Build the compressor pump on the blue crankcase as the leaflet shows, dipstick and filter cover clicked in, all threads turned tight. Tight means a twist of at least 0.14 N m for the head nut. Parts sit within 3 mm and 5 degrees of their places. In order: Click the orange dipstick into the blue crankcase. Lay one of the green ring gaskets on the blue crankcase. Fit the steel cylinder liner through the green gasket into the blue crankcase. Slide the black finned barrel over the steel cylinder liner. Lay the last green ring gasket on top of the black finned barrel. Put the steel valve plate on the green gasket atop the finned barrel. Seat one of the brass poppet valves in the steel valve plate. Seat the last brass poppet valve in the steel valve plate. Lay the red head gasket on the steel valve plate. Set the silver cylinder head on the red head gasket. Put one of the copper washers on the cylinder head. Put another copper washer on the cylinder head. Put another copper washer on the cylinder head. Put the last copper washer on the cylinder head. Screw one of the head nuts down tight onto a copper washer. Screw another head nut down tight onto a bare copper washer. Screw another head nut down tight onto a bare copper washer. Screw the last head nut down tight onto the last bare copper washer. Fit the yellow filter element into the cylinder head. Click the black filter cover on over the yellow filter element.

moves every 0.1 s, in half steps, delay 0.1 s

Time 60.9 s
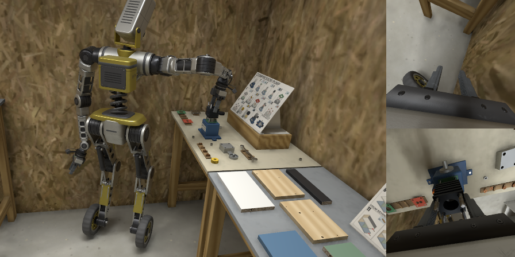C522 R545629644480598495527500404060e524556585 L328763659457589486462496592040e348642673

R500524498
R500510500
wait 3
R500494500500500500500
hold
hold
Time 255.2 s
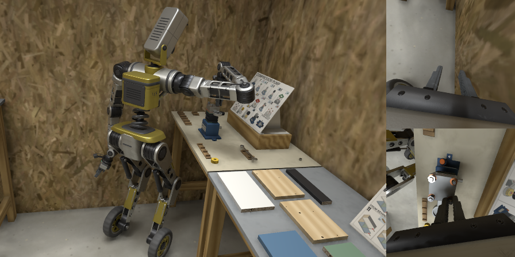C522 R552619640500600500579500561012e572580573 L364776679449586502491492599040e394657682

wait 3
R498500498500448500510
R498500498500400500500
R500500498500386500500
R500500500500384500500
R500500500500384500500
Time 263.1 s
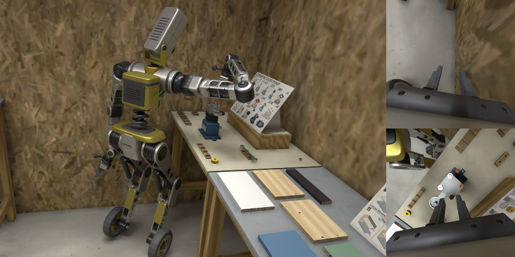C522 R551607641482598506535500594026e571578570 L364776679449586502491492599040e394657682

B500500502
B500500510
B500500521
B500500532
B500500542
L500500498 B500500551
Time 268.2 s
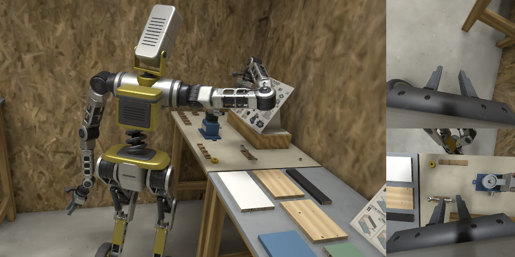C522 R574603595479597487443499582026e586575535 L357776577451586486460492591040e385657590

R607498483496430501500e490448512
R617502483496424501500e493458519
R625506484496422501500e499472527
R629508483496420499500e497470531
R631510483496418499500e492458534
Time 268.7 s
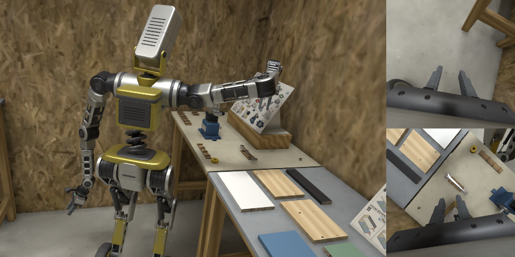C522 R606604590491596472404499527026e584563539 L357776577451586486460492591040e384657590

R635510484493416497500e487450541
R638508486495414495500e493468542
R636508488495414495500e506502535
R634514489495416495500e513524530
R630524491497420494500e517534527
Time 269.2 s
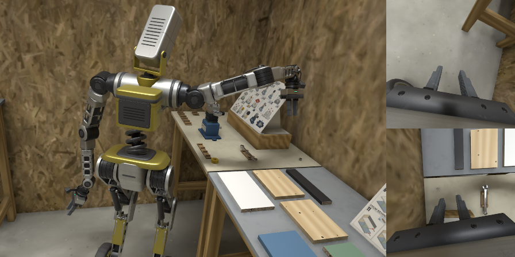C522 R643606586516594470414499449026e583556549 L357776577451586486460492591040e384657590

R608556493497434494500
R578592494497452494500
R546616498499472494500
R519624503501488496500
R505618503
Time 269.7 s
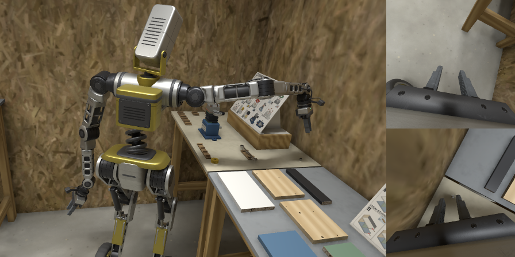C522 R664628584531593479445499416026e588569554 L357776577451586486460492591040e385657589

R500606502
R500592502
R500574502
R500552502
R500524500
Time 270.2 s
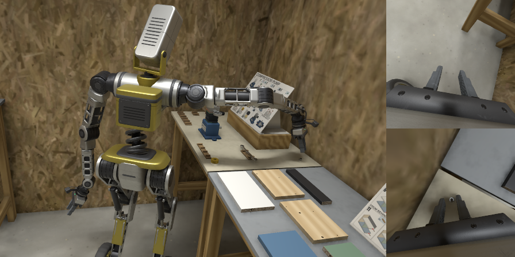C522 R664653584532593479446500416026e590580556 L357776577451586486460492591040e385657589

R500506500
hold
hold
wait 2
R500500502
hold
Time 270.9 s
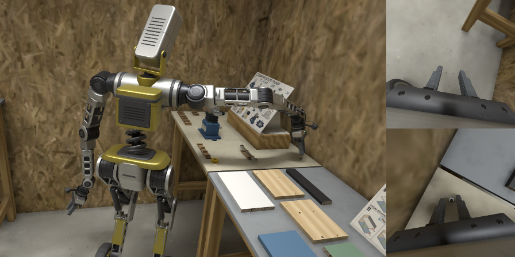C522 R664655584532593480446500416026e590580558 L357776577451586486460492591040e385657589

hold
hold
R498522500
R496544501
R498544500
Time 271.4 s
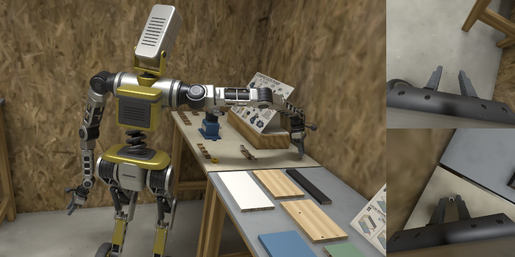C522 R664658584532593480446500416026e590580559 L357776577451586486460492591040e385657589

R500530502
R500516502
hold
hold
hold
R500500498498500502474
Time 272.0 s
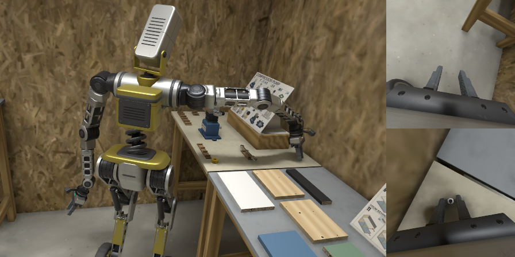C522 R664664585532593480446500416026e590583563 L357776577451586486460492591040e385657589

hold
R500500500500500500500
hold
R500496500
R500472502
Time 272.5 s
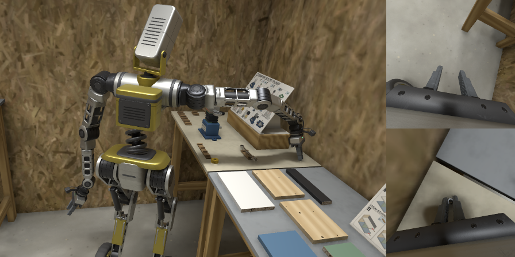C522 R664664584531593480446500416012e590583563 L357776577451586486460492591040e385657589

R500446500500500498500
R500428500
R500422500500500500500
R500418498
R500406498
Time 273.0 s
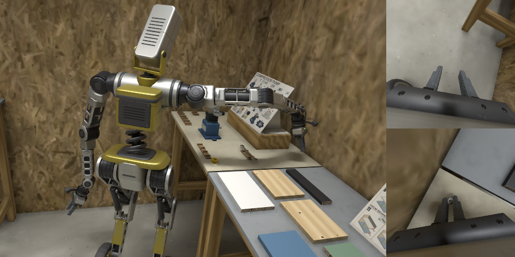C522 R664649585532593480446500416012e590579555 L357776577451586486460492591040e385657589

R498394500
R498384500500500500500
R494380501500498500500
R478384514500490500500
R460394525500478500500e485448482
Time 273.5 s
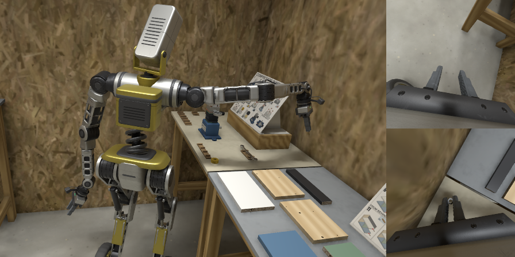C522 R663619585532593480447501415012e588571552 L357776577451586486460492591040e385657589

R440418537500468500500e482454465
R421444545500458500500e486470456
R408470553500452502500
R399486560500448502500
R394492565498444502500
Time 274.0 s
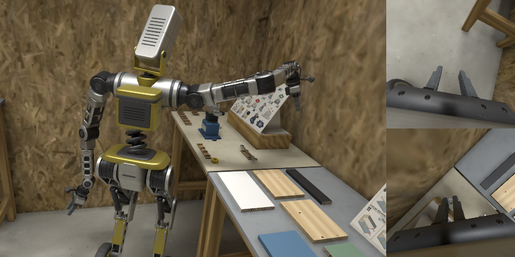C522 R645599596537592492477501403012e584561542 L357776577451586486460492591040e384657590

R392496566498442502500
R392498566500444502500e496498491
R390496566502444502500
R388496567500442502500
R388496568500442502500
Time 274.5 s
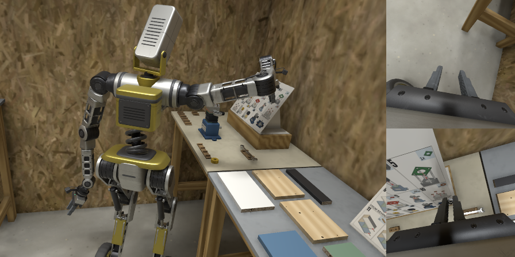C522 R616597613537592511530500405012e583561538 L357776577451586486460492591040e384657590

R388496567500444502500
R388496565500444502500e500480533
R388502567500442502500e494466536
R388510567502442502500e491464540
R389524564503444504500
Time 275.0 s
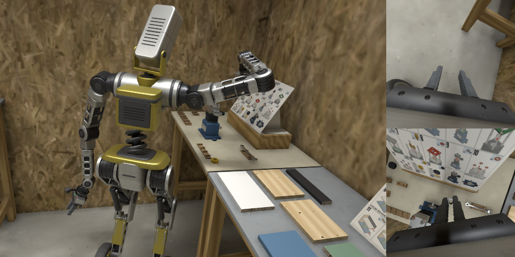C522 R585596631526593527575498434012e583557546 L357776577451586486460492591040e385657590

R391538560501446504500
R398550557500450502500
R406558553500452502500
R422554542501462504500
R442540530503472504500
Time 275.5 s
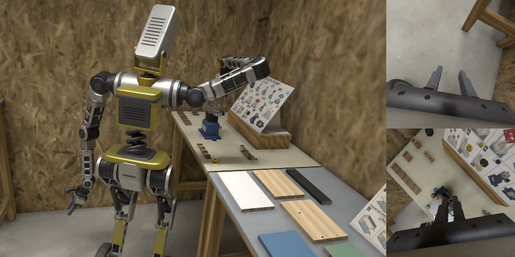C522 R557607647510593535597498477012e579548561 L357776577451586486460492591040e385657589

R467522518503484504500
R487510506
hold
hold
R501506504500500500500
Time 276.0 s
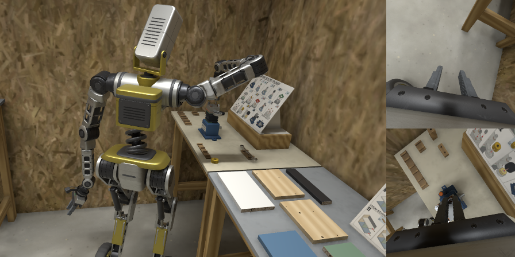C522 R549612651504593537600500490012e578548567 L357776577451586486460492591040e385657590

R501510506
R501512504
R500512500
R500514500
R500514500
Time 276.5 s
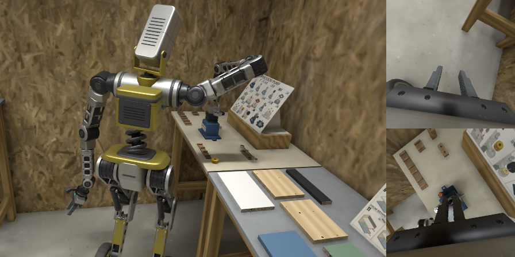C522 R549615651504593537600500490012e578548568 L357776577451586486460492591040e385657589

R500508500
hold
hold
R500500502500500500510
hold
hold
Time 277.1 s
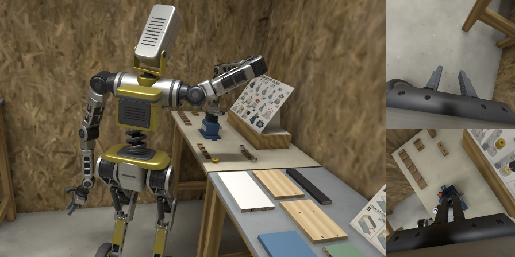C522 R549617651504593537600500490018e578548568 L357776577451586486460492591040e385657589

hold
R500502498494500501500
R502504498482500501500
R502504498468500502500
R500502498458500503500
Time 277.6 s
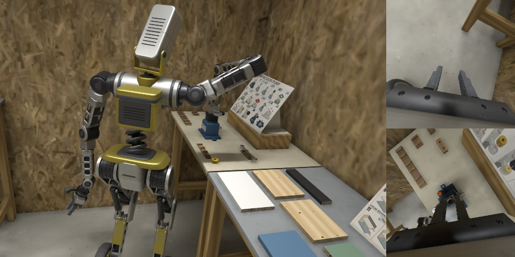C522 R549617651503595531600500490022e577547571 L357776577451586486460492591040e385657589

R496502499460500505500
R495502497470500503500e486508545
R499500496482500501500
R500500500492500501500
hold
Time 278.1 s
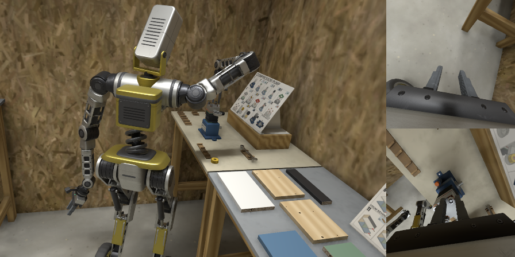C522 R549618650500600502600500490022e572546584 L357776577451586486460492591040e384657590

hold
hold
hold
R502500500500546500478e510512498
R502500498500594500500
R502500500500610500500
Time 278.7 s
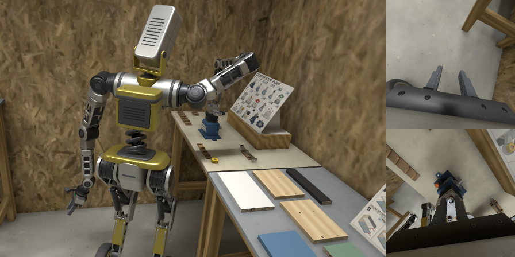C522 R549617650500600500594500466013e573548584 L357776577451586486460492591040e384657590

R500500500500610498500e494492501
R500500500500610500500
R500500500500612500500e498498500
R502500500500612498500e500500500
R502500498500610500500e502502500
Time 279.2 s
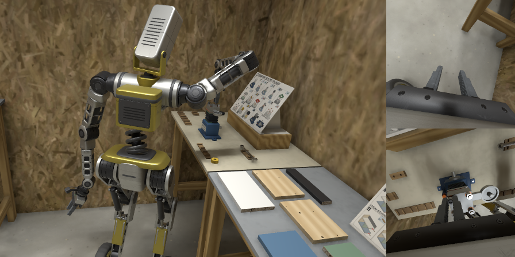C522 R549618651500600500516500401012e572546584 L357776577451586486460492591040e384657590

R502500498500610500500e498498500
R502500498498610500500e498498500
R502500498498612500500e498498500
R502500498500612500500e500500500
R500500498500610500500e500498500
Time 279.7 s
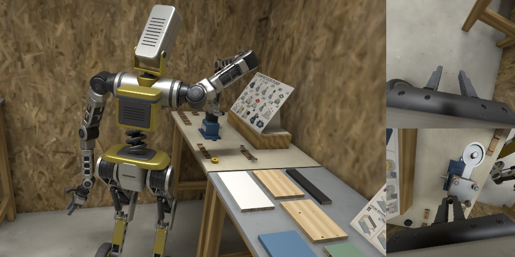C522 R549618651500600500422500438012e571545584 L357776577451586486460492591040e384657590

R500500498498610500500e504504499
R499500496500610500500
R499500496500610500500e502502498
R499500496498612500500
R499500496498612502500e502502500
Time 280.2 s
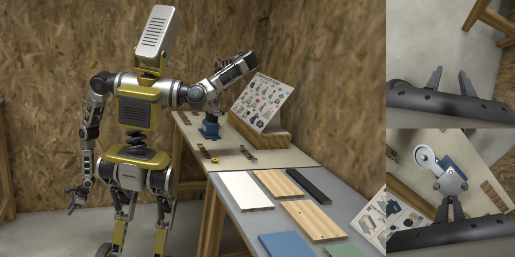C522 R549618651500600500407500538012e572546584 L357776577451586486460492591040e384657590

R499500496500610500500e502502500
R499500496500610500500e502504500
R498500498500610502500
R498500498500610502500e502500500
R498500498500610500500e502500500
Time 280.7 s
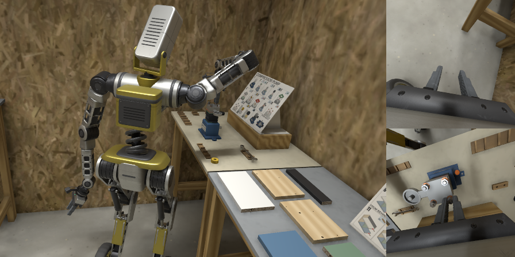C522 R549618651500600500488500599012e571545584 L357776577451586486460492591040e384657590

R498500498500612500500e502502500
R498500498500612500500
R498500498500602500500
R498500500500562500500
R498500500500522500500
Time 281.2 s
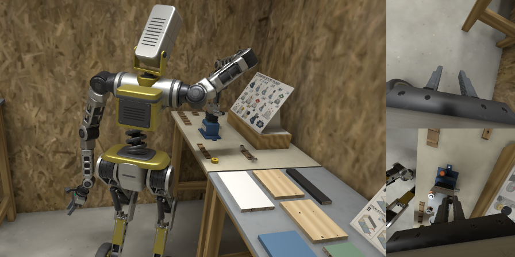C522 R549618650500600500576500564012e570543584 L357776577451586486460492591040e384657590

hold
hold
R498500500500450500510
R498500500500400500500
R500500500500384500500
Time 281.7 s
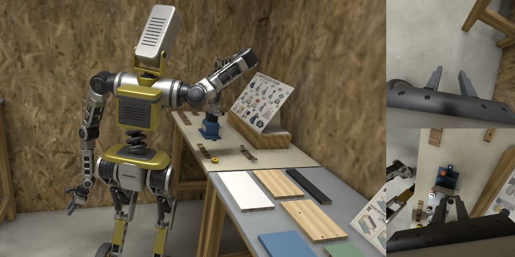C522 R549618651500600500561500579022e570544584 L357776577451586486460492591040e384657590

R502500500500384500500
R500500500500384502500
R500500500500382500500
R500500500500382500500e514526502
R500500500500384500500
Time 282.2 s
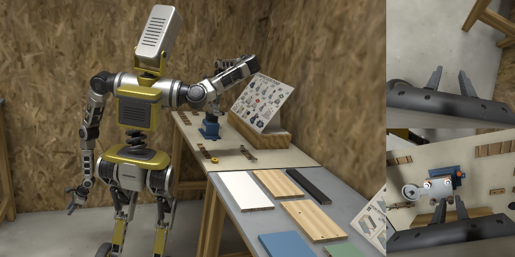C522 R549618650500600500455500589022e574550584 L357776577451586486460492591040e384657590

R502502500500384500500
R500500500500384500500
R500500500500384500500
R500500500500384500500
R500500500500382500500e507518505
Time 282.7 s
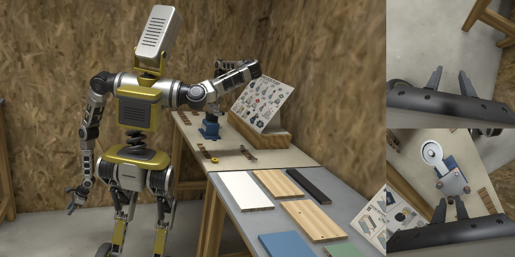C522 R549618650499600500400499499022e577555584 L357776577451586486460492591040e384657590

R500500500500382500500
R500500500500384500500
R500500500500384498500
R500500500500384498500
R500500500500384500500
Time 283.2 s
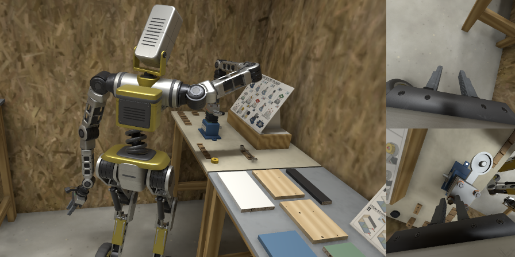C522 R549618650500600500458500409022e579558585 L357776577451586486460492591040e384657590

R500500500500384500500
R500500500500382500500e498494498
R500500500500382500500
R498500500500384500500
R500502500500384500500e500498500
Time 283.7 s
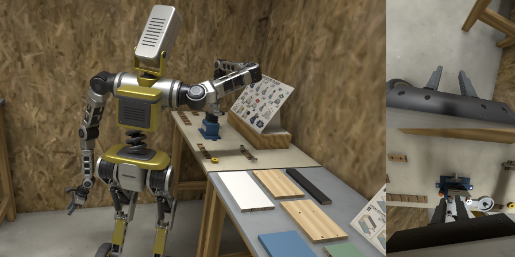C522 R549618650500600500563500423022e579559585 L357776577451586486460492591040e384657590

R500500500500392500500
R500498500500432500500e498494498
hold
hold
hold
